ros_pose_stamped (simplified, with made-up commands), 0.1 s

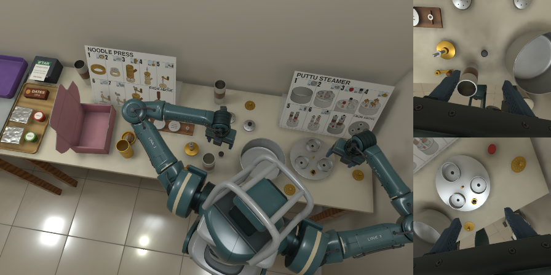R 444 -261 212, 1 1 -100, -6 -100 -1, 81. L 307 200 211, -1 -1 -100, 9 -100 1, 80. Base. Camera -129 49 1395, 34 17 -93, 43 -90 0
right_pose: {position: {x: 0.4437, y: -0.2608, z: 0.2123}, orientation: {x: -0.999, y: 0.032, z: -0.004, w: 0.003}}
right_gripper: {position: 0.0815}
left_pose: {position: {x: 0.3070, y: 0.2003, z: 0.2105}, orientation: {x: 0.999, y: 0.043, z: -0.003, w: 0.006}}
left_gripper: {position: 0.0797}
base: {forward: 0.0000, left: 0.0000, turn_left: 0.000}

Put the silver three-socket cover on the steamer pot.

right_pose: {position: {x: 0.4620, y: -0.2599, z: 0.1573}, orientation: {x: -0.998, y: 0.067, z: -0.004, w: 0.003}}
right_gripper: {position: 0.0790}
left_pose: {position: {x: 0.3150, y: 0.1996, z: 0.1545}, orientation: {x: 0.996, y: 0.091, z: -0.003, w: 0.006}}
left_gripper: {position: 0.0417}
base: {forward: -0.0002, left: 0.0000, turn_left: 0.000}
